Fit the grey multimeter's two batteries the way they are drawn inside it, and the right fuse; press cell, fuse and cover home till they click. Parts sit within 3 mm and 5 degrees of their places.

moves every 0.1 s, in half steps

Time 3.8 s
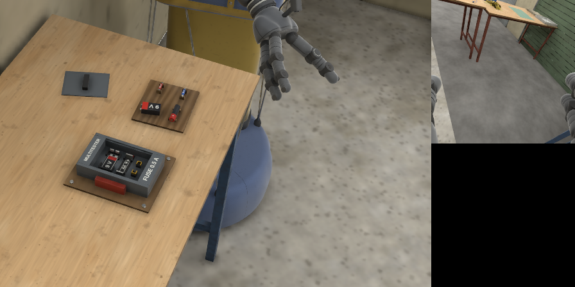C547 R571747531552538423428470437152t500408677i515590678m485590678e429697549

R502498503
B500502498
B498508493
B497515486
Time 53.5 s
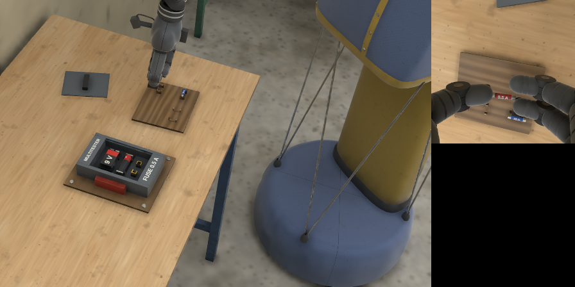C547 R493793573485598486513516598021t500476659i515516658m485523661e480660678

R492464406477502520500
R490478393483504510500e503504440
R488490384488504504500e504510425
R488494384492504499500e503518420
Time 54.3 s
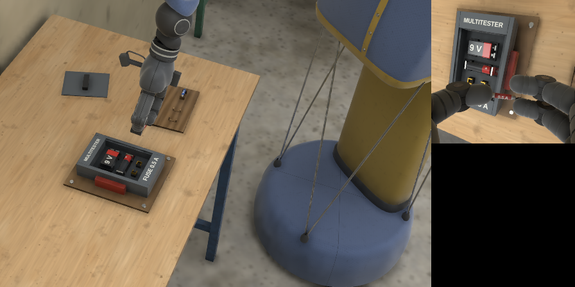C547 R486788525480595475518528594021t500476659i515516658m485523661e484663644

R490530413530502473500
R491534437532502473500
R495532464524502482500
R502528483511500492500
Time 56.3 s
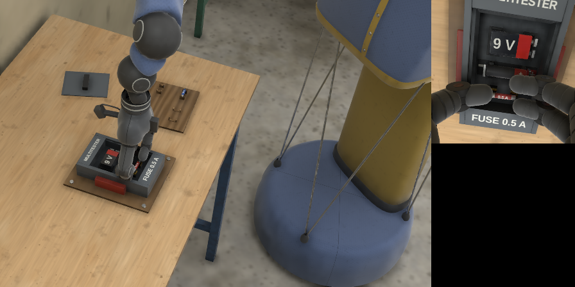C547 R484801511499600498522502597021t500476659i515516658m485523661e492676616

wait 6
Rt500502499m500496498
Rt500499500m500499500
Rt500498500i500502500m500502500
Rt500497500i500503500m500503500
Ri500507500
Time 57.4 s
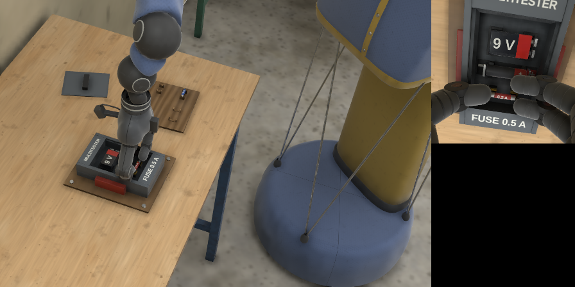C547 R484801511499600498522502597024t500474659i515518658m485524661e492676616

hold
hold
Rm500501500
R503492500
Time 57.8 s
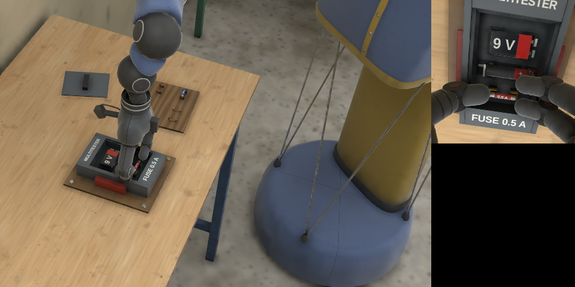C547 R484801511499600498522502597028t500473659i515523658m485525661e492676616

R503484500m500502500
R502480499498500504500i500500501m500501500
R501482494495498506500i500501501m500499500
R499486488490498510500
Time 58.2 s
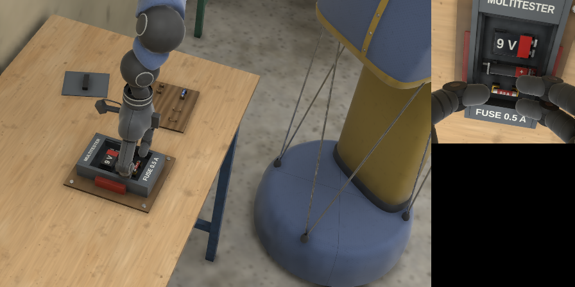C547 R484798510496600495521506598029t500473659i515524659m485526661e492673617

R496492485486498515500i500501501e496490515
R494498485483496518500
R495498484484496519500t500501500
R496498485485498516500
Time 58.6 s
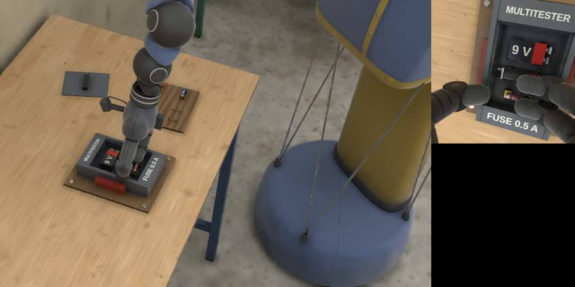C547 R482797506484597484517519597029t500473659i515524660m485525661e491671621

R499498488490498513500
R501498494493498508500
R502498496
hold
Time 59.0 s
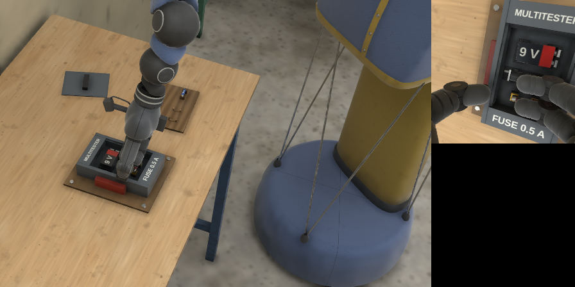C547 R481798505480596479515524596028t500474659i515524660m485525661e490671622

hold
hold
hold
R503502500
R503508500501500502500
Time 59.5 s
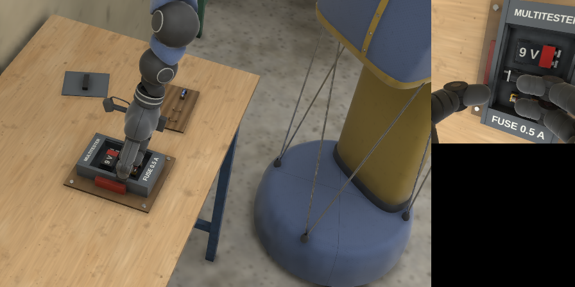C547 R481798505480596479516524596028t500474659i515524660m485525661e490671622

R502510499
R502508499
R502510499
R502512499
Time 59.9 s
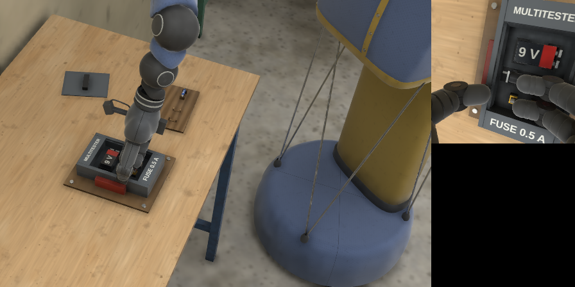C547 R481800505479596480515524596026t500474659i515524660m485521658e490672621

R502516499m500504502
R503516500m500505503
R503514500m500507505
Rm500508505
Rt500499500m500509506
Ri500501501m500510507
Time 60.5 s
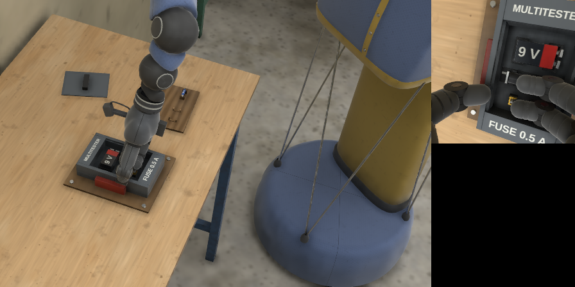C547 R481801505480596480516523596025t500474658i515524660m485520657e490673621

R501506502t500502501i500498501m500505506
R501490504497500502500t500502500i500499500m500504504
R497470512494502502500t500505499i500497499m500501502
R485448544488512501500t500506497i500496498m500498499
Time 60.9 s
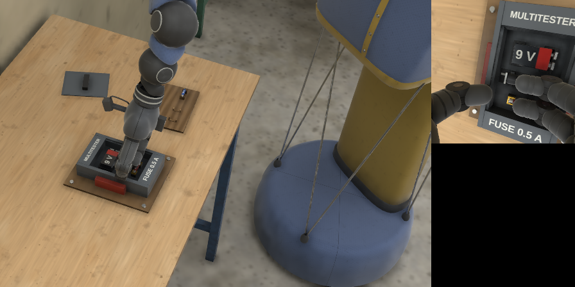C547 R480797507479595478517526595023t500477658i515522660m485522660e489672624

R472438576483522500500t500505498e466470605
R464450599482534496500i500497499m500497499
R458464608484544492500t500497502i500501501m500501501
R457484609486554488500
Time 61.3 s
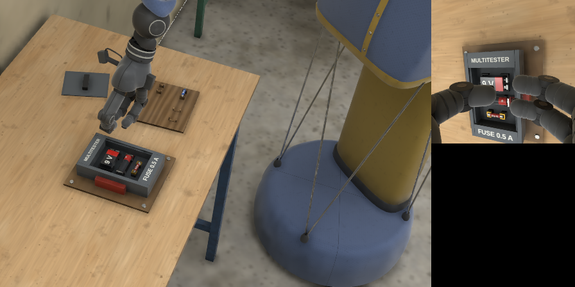C547 R471787529475593472544537582018t500479657i515520659m485520659e481667649

R456492608488560487500e472516606
R455498611488562487500i500501501e480514600
R455498611488564487500e482518600
R456498612488564487500e485524601
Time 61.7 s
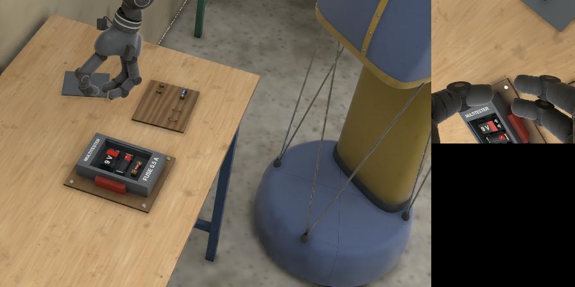C547 R461787553472593475580537548021t500477659i515521660m485521660e476670673

R455500613489564486500e488524598
R456508608495558484500e492524583
R458520601500552480500e495526566
R464532582509536478500
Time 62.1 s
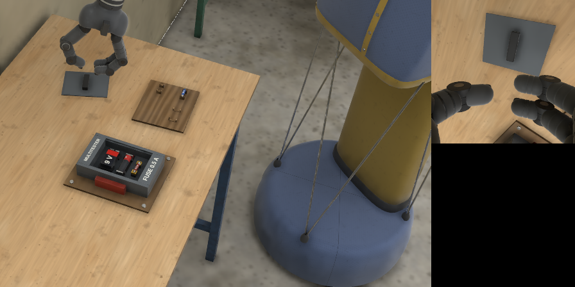C547 R451791577476596483596526509021t500477659i515521660m485521660e475675693

R473540560513522478500
R484538532511512484500
R496530511
R502514503
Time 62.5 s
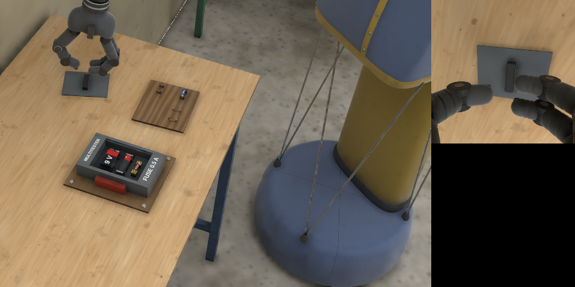C547 R448799583484598490599516503021t500477659i515521660m485521660e473680694

hold
hold
hold
R502506496504500495500
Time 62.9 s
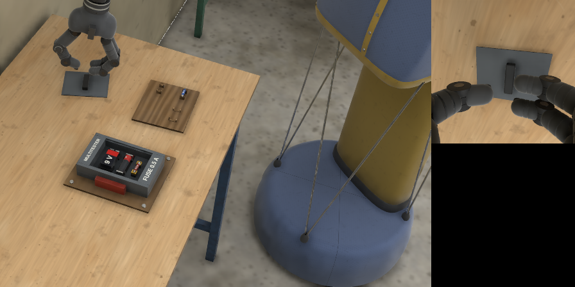C547 R448799583484598490599516504021t500477659i515521660m485521660e473680694

R502516496509500488500
R505522496511500484500
R505524496510500483500
R503528498509500486500e495516459
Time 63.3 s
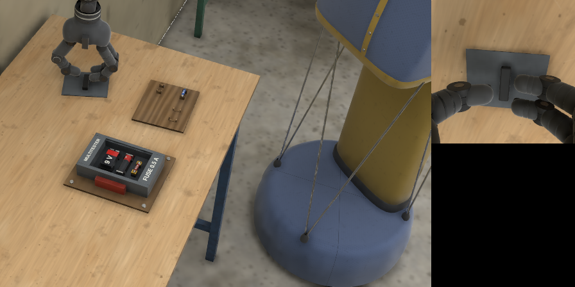C547 R449805583496600497600504504021t500477659i515521660m485521660e472683687

R504530499509500488500
R504522499
R503516500
R502508499
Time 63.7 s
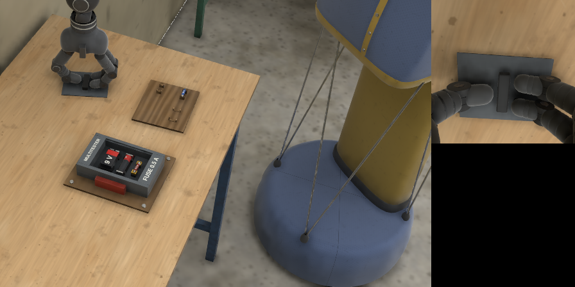C547 R449810583500600500600500504021t500477659i515521660m485521660e471685682

R502500499500500500500
hold
hold
Rt500505500i500496500m500496500
Ri500495500
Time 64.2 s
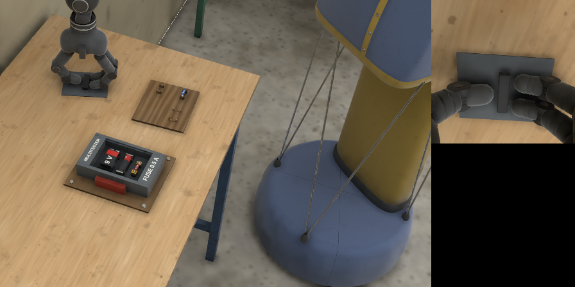C547 R449810583500600500600500504020t500478658i515521660m485520660e471685682

Rt500505500i500495500m500496500
Rt500504500i500495500m500496500
Ri500496500m500496500
Rt500499499i500499499m500499500
Rt500501498i500498498m500499499
